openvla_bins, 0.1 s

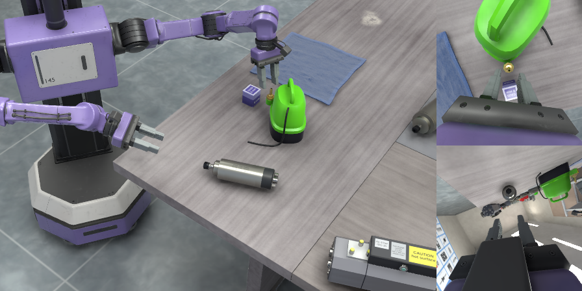R -177 -8 1645, 93 35 9, 26 -82 52, 36. L 164 -206 1840, 10 85 52, -88 32 -35, 36. Camera 2007, 2 -72 -70

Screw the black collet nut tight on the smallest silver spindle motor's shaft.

128 128 128 128 128 128 98 128 129 128 128 129 129 97
